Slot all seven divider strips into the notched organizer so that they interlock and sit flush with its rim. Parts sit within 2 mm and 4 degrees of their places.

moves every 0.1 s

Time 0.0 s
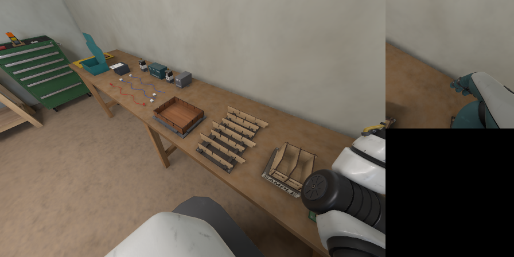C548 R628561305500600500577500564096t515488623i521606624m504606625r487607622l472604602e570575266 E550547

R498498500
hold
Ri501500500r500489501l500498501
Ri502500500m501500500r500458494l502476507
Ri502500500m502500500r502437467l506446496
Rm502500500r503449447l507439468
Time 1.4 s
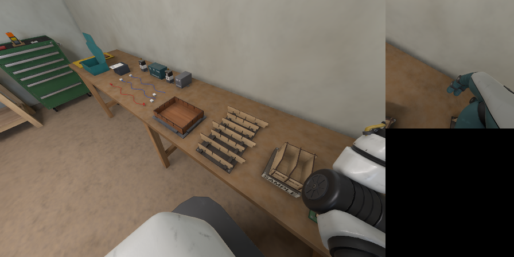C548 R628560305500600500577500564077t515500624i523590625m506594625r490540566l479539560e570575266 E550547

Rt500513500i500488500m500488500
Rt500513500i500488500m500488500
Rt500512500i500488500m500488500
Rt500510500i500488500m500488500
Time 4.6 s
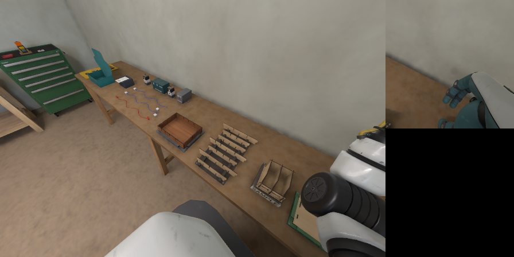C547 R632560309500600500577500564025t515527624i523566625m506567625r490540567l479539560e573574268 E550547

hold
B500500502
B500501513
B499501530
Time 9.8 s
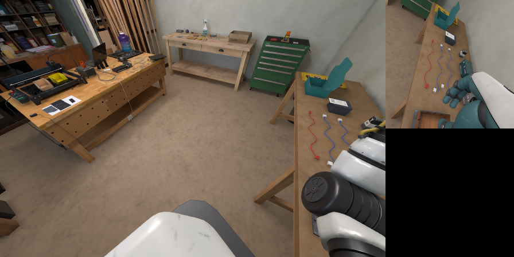C547 R632560309500600500577500564025t515527624i523566625m506567625r490540567l479539560e573573268 E550547

hold
hold
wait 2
E494500
E476500
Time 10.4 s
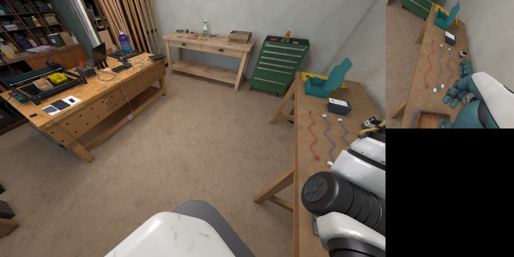C547 R632560309500600500577500564025t515527624i523566625m506567625r490540567l479539560e573573268 E550547

E449500
E417499
E387499
E362499
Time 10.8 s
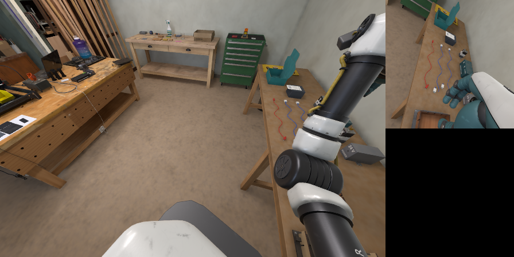C547 R605560343500600500556500583025t515527624i523566625m506567625r490540567l479539560e560573287 E534547

E344499
E334499
E332499
E339499
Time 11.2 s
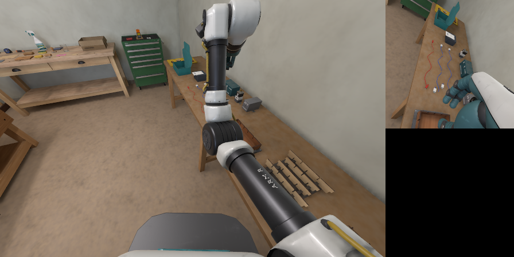C546 R513560384500600500493500600025t515527624i523566625m506567625r490540567l479539560e513573313 E496546

E356499
E379500
E409500
E443500
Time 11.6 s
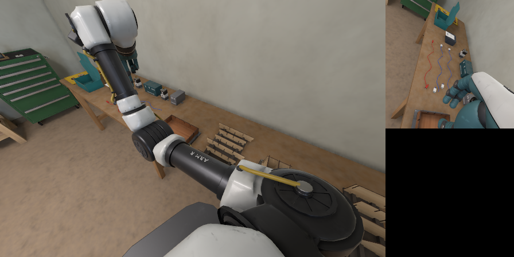C546 R437560372500600500446500584025t515527624i523566625m506567625r490540567l479539560e471573309 E467546

hold
hold
hold
hold
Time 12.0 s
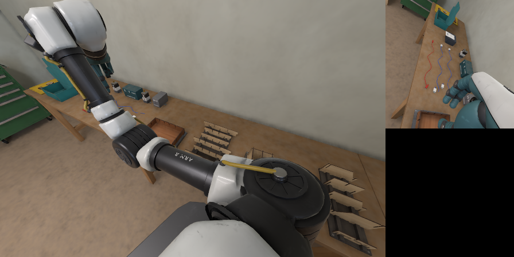C546 R418560362500600500434500575025t515527624i523566625m506567625r490540567l479539560e460573304 E459546

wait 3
R500500499
R502504501500498499500
R505511505499496498500
R508518509499494497500
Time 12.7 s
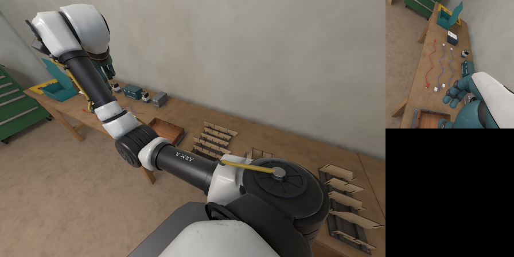C546 R418562363501600499432501573025t515527624i523566625m506567625r490540567l479539560e461575305 E458546

R512526514499491496500
R516533516499488496500
R521540518498486495500
R525545519498484495500
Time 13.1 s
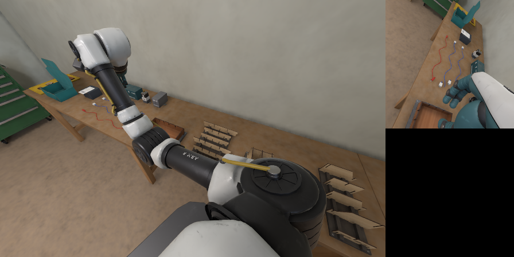C546 R425576369507600498422507562025t515527624i523566625m506567625r490540567l479539560e468583311 E458546

R530550520498482494500
R536553519498480494500
R541555517498478494500
R546557514498476495500
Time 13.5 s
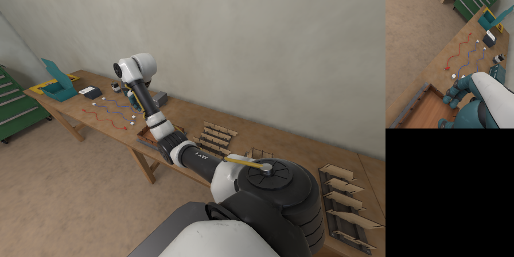C546 R441600378517598498408517535025t515527624i523566625m506567625r490540567l479539560e483595318 E458546

R550556511498475496500
R555554508499474497500
R557550504499473498500
R559547499498472498500
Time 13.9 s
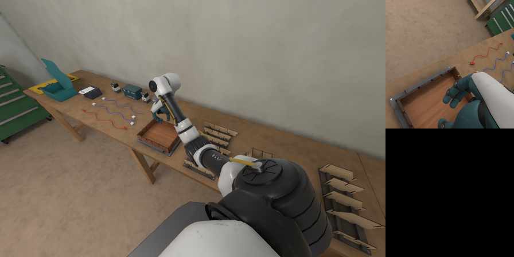C546 R463622382521598504402521498025t515527624i523566625m506567625r490540567l479539560e505607322 E458546

R559541495498472499500
R559536491497472500500
R558531488497472501500
R555525485497472502500
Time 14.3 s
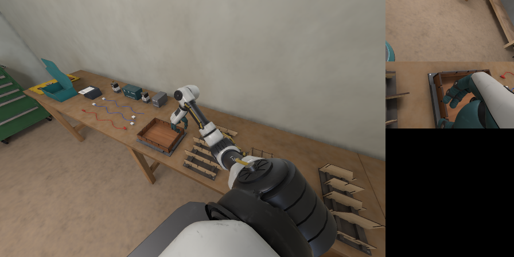C546 R486637378519598509410521461025t515527624i523566625m506567625r490540567l479539560e531611322 E458546

R551519483496473503500
R547513481495475504500
R543508480495477504500
R538504479495479504500
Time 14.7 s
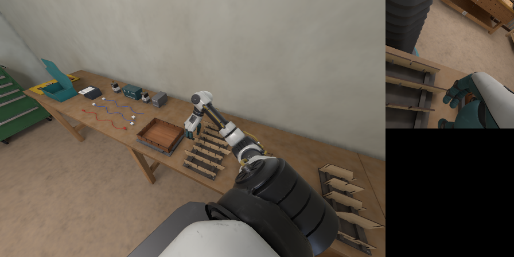C546 R503642372511599509426514434025t515527624i523566625m506567625r490540567l479539560e553607321 E458546

R533502479495480504500
R527500481495483504500
R523498483495486504500
R518497485495488504500
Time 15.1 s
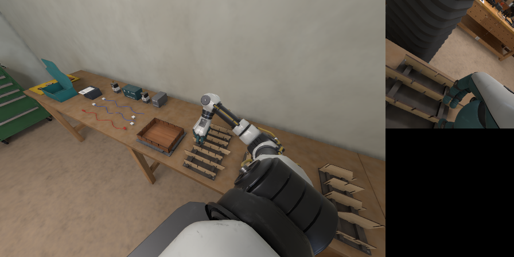C546 R515643364503600504446505416025t515527624i523566625m506567625r490540567l479539560e566600320 E458546

R514496488496490503500
R509497491497493502500
R506497494498496501500
R502498496
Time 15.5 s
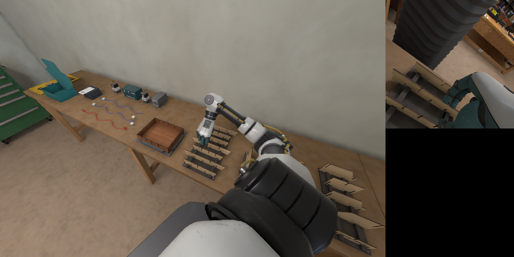C546 R519643361500600500453500411025t515527624i523566625m506567625r490540567l479539560e571596320 E458546

hold
R499499499500500500500
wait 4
R499498500
hold
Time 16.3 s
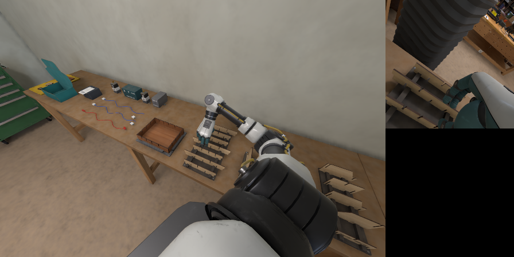C546 R519643361500600500454500411025t515527624i523566625m506567625r490540567l479539560e571596320 E458546

hold
hold
R499501499
R499505499
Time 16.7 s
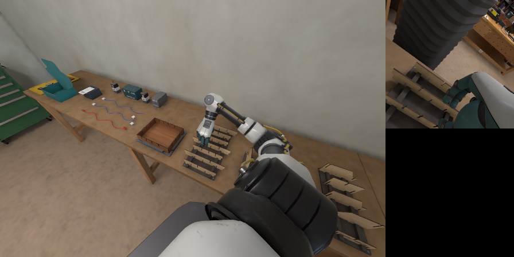C546 R519643361500600500454500411025t515527624i523566625m506567625r490540567l479539560e571597320 E458546

R499515499
R500523499
R500528499
R500527499
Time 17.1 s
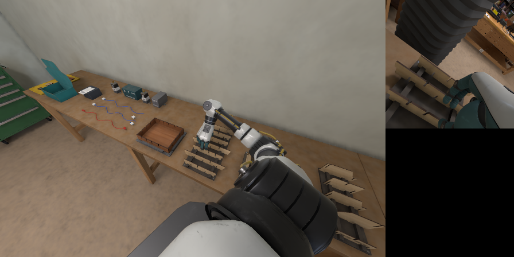C546 R519653361500600500453500411025t515527624i523566625m506567625r490540567l479539560e568602317 E458546

R499520499
R499511499
R499503500
hold
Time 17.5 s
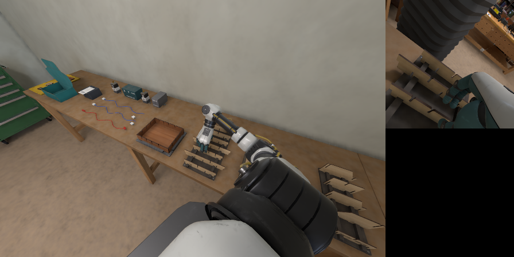C546 R519658361500600500454500411025t515527624i523566625m506567625r490540567l479539560e565606316 E458546

hold
hold
R500505499t500505500i500495500m500496500
R501512499501499500500
R501517499i500495500m500496500
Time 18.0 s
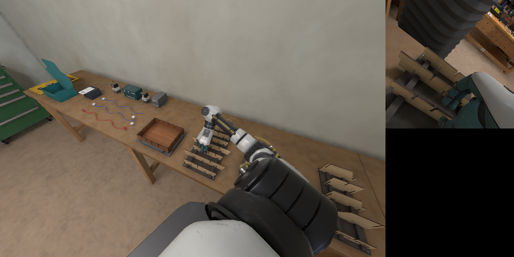C546 R519661361500600501454500411017t515531624i523562625m506563625r490540567l479539560e564607315 E458546

R500517499t500504500i500495500m500496500
R499512499i500495500m500496500
R499507499t500504500i500495500m500496500
R500502499t500504500i500495500m500495500
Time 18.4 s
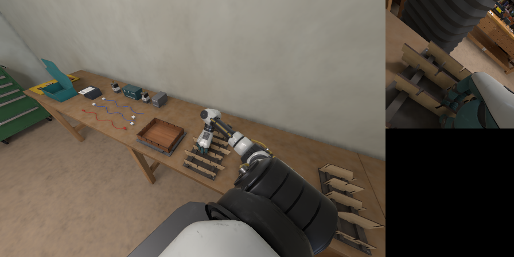C546 R519666361500600501454500411008t515535624i524557626m506559625r490540567l479539560e561610314 E458546

Rt500504500i500495500m500496500
Rt500504500i500494500m500495500
Rt500504500m500495500
Rt500499500i500499499m500495500
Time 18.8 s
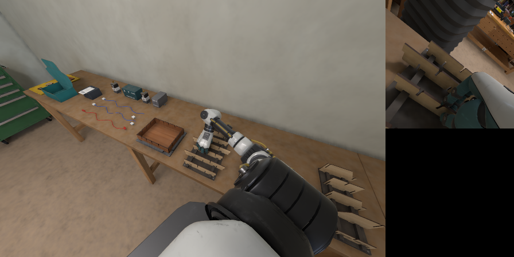C546 R519666361500600501454500411001t515537625i524553626m506553626r490540567l479539560e561610314 E458546

R500496500t500506498i499495498m500499499r500500499l500500499
R500492500t501512495i498493497m500497497r500500497l501500497
R499483500t502518493i498491497m500495496
R499472499t501516494r500500497l501501497
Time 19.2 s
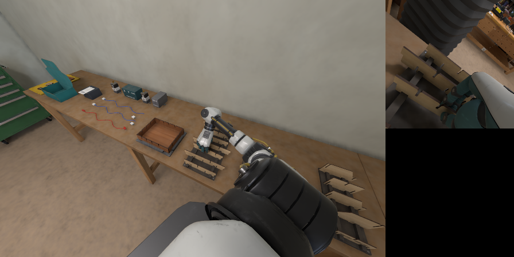C546 R519662361500600501454501411000t516539624i525553626m506553624r490540564l479539557e563609314 E458546

R499464499500501499500i497490496r500500497l501500497
R498462499500502499500r500500497
R493469502499506500500r500500497l500500498
R486480506499511501500
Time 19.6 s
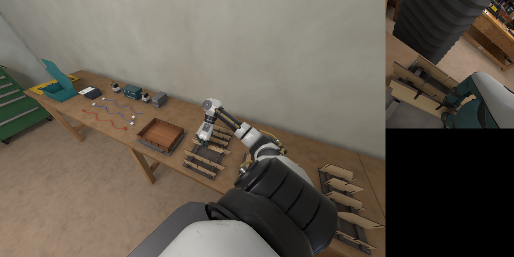C546 R518650362501600501451501413000t515539624i524552626m507554625r490540561l479539555e568602318 E458546

R478490511499516501500t502515495i498492497r500500497l500500498
R471496514499519500500
R465498517500521500500m499493497r500501498l500501498
R463499517500521500500
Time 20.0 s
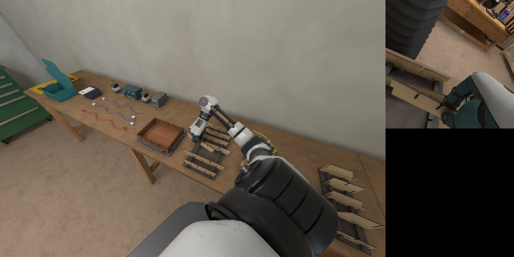C546 R506648368500600499428500430000t515539624i524552626m507554625r491540558l479540552e561604320 E458546

R463499518500521500500
R464498517500520501500t503514495i497491496r499501499l500501499
R463498518501521501500
R464498517501521500500
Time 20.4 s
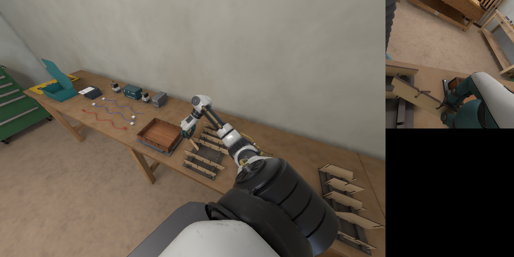C546 R491648376499600499411499454000t515539624i523552626m506554625r490541557l478541551e549609321 E458546

R464499517500521500500r500501499
R464498517501520501500
R464498517501520501500
R464498517501520501500
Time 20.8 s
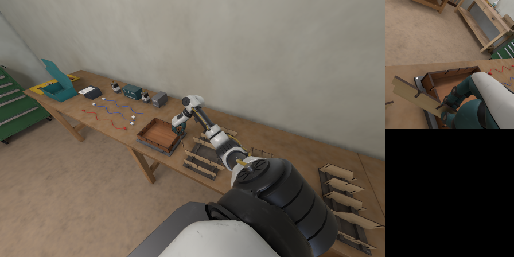C546 R477648383498600499402498480000t515539624i523552626m506554625r490542556l478541551e537612321 E458546

R464498517501521500500
R464498517501521500500
R464498517501521501500
R464498517501520501500
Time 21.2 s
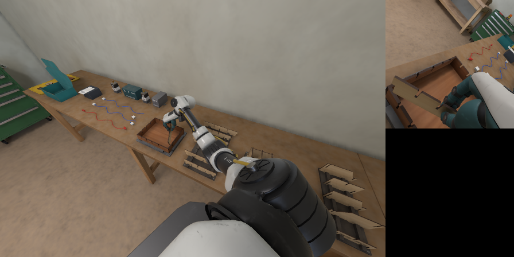C546 R463648391497600499400497510000t515539624i523552626m506554625r490542556l478541551e523612321 E458546

R465499517501520500500
R466498516501520500500
R469499514501520501500
R476499511501518501500
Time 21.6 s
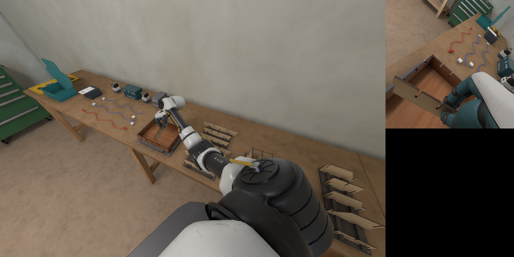C546 R449648398496600500407497536000t515539624i523552626m506554625r490542556l478541551e509610320 E458546

R485501507501514500500
R493503503501508500500
R498504500
R500503498
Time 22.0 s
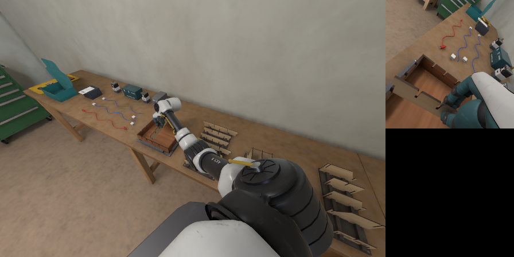C546 R447650400496600501411496545000t515539624i523552626m506553625r490542556l478541551e505610319 E458546

hold
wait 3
R500498499
R500499499500501501500
R501500499500503502500t502514495i499492497m499493496r500501499l500501500
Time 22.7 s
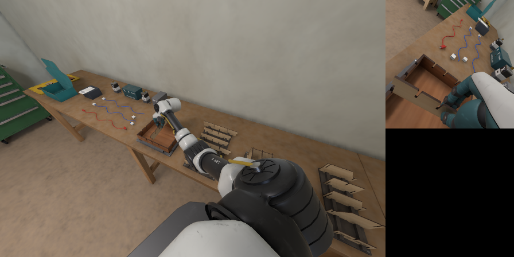C546 R446650400496600501411496546000t515539624i523552626m506554625r490542556l478541551e505610318 E458546

R501502498499504504500
R501502498499504505500
R501503498500503504500
R501506498
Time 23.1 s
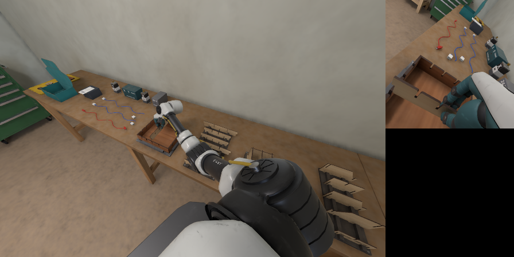C546 R447652399491600500414492550000t515539624i524552626m506553625r490543556l478542551e507612317 E458546

R500508498
R499508499
R500509499
R500508499
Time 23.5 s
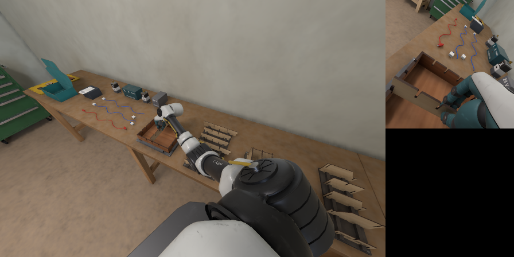C546 R447656399490600501414491550000t515539624i524552626m506553625r490543556l478542551e507612317 E458546

R500507498
R500506498
R500504499
R500504499
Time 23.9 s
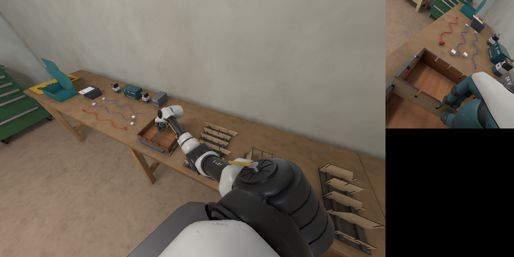C546 R447659399490600501414491550000t515539624i524552626m506553625r490543556l478542551e507613316 E458546

hold
R499500498
hold
hold
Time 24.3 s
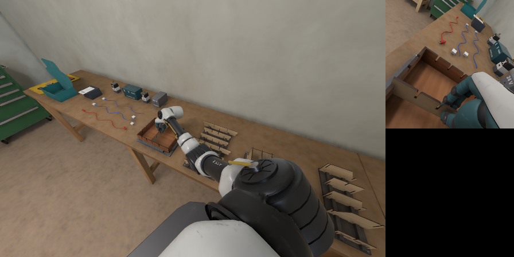C546 R447660399490600501414491550000t515539624i524552626m506554625r490543556l478542551e507612317 E458546

hold
R500497498
R500498498
R500499498
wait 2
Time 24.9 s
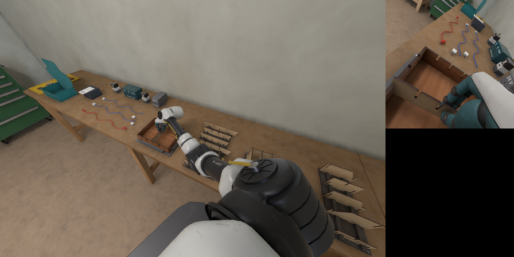C546 R447660399490600501414491550000t515539624i524552626m506554625r490543556l478542551e507613316 E458546

hold
hold
hold
R500498497
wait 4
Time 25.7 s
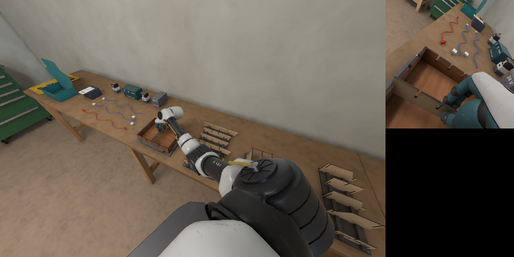C546 R447660399490600501414491550000t515539624i524552626m506553625r490543556l478542551e507613316 E458546

R500501499499500500500
R500504499498500501500
R500506499
R500507499
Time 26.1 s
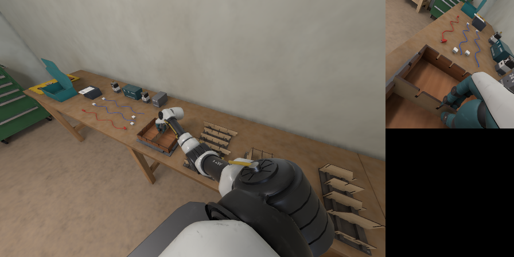C546 R447663399489599499414491551000t515539624i524552626m506554625r490543556l478542551e507612317 E458546

R500505498
R500503498
R500501498
hold
hold
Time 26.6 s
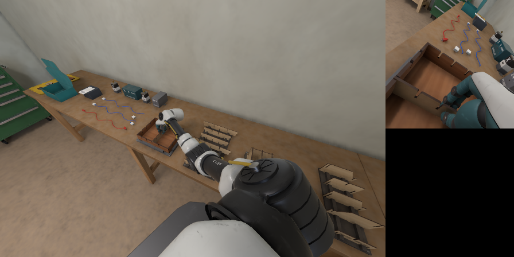C546 R447664399489599499414491550000t515539624i524552626m506553625r490543556l478542551e507612317 E458546

Rt502507498i499495499m500497499
R500498499t499500500i500499500m500499500
Rt500498500i500502500m500502500
R500497498t500496500i500505500m500504500
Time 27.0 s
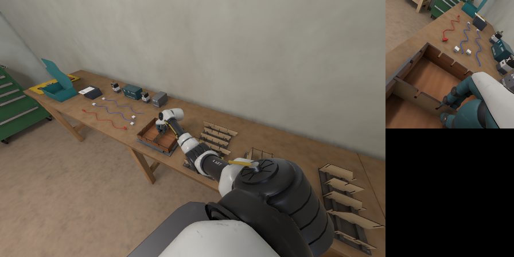C546 R447664399489599499414491550003t515537624i525554626m506555625r490543556l478542551e506612317 E458546

R500493498t500490500i500513499m500511500r500499502l500499501
R500488498t500488500i499512499m500511500r500498506l501498505
R500479499t500493500i499510499r500499504l500499503
R502473498500501500500i499504500r500497504l501498505
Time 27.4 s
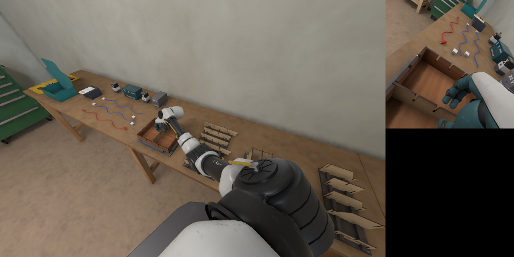C546 R447661399489599499414491550025t515526624i524566625m506566625r490541560l478540554e507612317 E458546

R507474497500506499500r500499505l501499504
R515483494500511499500
R526492490500516499500r500501503l500500502
R534496487500519499500l500500501
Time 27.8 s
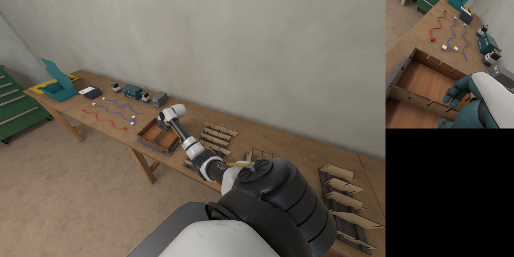C546 R454654397490600501424492564025t515527624i524567625m506567625r490540565l479539559e513617313 E458546

R539498486500521498500r500500501l500500501
R540498485500521498500
R542499485500521498500
R542499485499521498500
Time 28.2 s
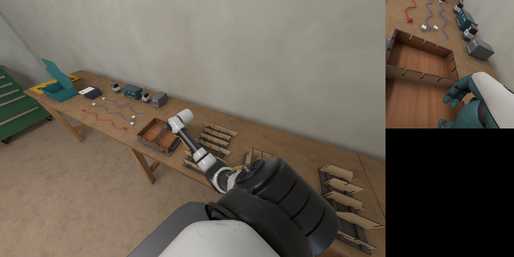C546 R471653391493600503446494584025t515527624i524567625m506567625r490540566l479539559e525625304 E458546

R541499486499520499500
R542498486499521499500
R541499485499521498500
R541498485499521498500
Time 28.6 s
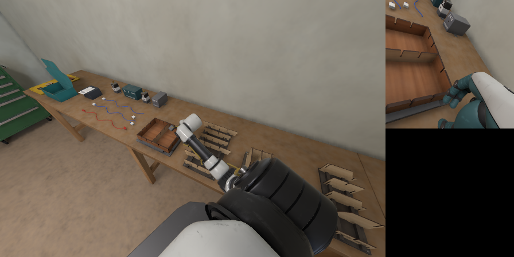C546 R485653386495600503468495595025t515527624i524567625m506567625r490540566l479539559e538628297 E458546

R541499485499521499500
R542499486499521499500
R541499486498520499500
R541498486498520498500
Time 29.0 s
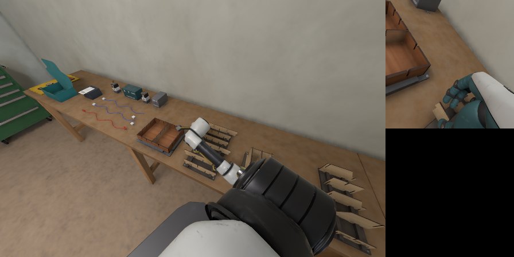C546 R502653381497600503497497600025t515527624i524567625m506567625r490540566l479539559e552627293 E458546

R541499486498521498500
R541499486499521499500
R540499487499521499500
R537498488498521499500
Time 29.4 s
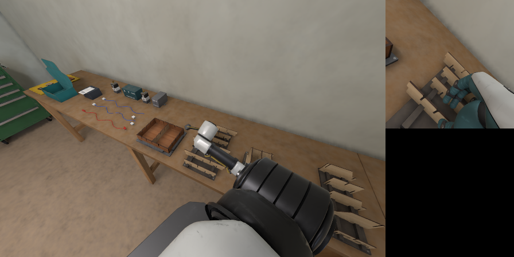C546 R521653375499600502529499596025t515527624i524567625m506567625r490540566l479539559e567621292 E458546

R529500490498519499500
R520502493499515499500
R510506496499509500500
R503508498
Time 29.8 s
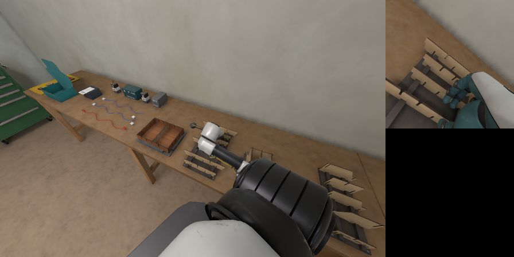C546 R528655372500600500545500589025t515527624i524567625m506567625r490540566l479539559e573617292 E458546

R500508499
R499505500500500499500
hold
hold
